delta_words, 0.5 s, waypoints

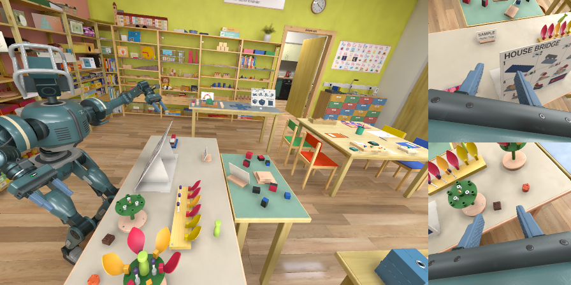R -481 479 456, 73 67 -12, -18 2 -98, 58. L -329 366 1212, 68 67 -31, -42 1 -91, 56. Base. Camera 695, 4 44 90, 100 -9 0

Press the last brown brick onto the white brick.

R right 85 down 127 away 10 tipaway 1 cw 3 tipleft 3 B500500500
